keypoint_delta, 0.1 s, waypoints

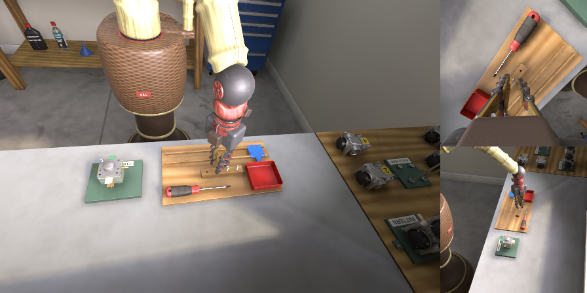R 61 515 352, 0 100 -1, -76 1 64, 18. Camera 601, 10 77 63, 99 -13 0

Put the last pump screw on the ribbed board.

R461451498492501494505501506
